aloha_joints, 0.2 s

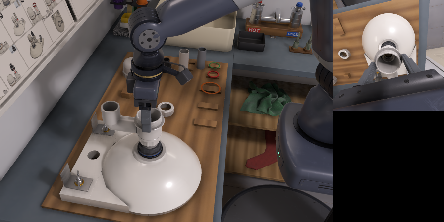R joints -21 36 77 0 67 -166, 517 176 975, 0 -1 -100, -12 99 -1, 70. Torso joints 490. Base. Camera 364 744 1494, 14 -75 -65, -98 -21 2
[-0.369, 0.629, 1.339, -0.006, 1.172, -2.895, 0.64, 0.490, 0.000, 0.000, 0.000]

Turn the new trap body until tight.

[-0.368, 0.627, 1.340, -0.007, 1.173, -2.938, 0.64, 0.490, 0.000, 0.000, 0.000]
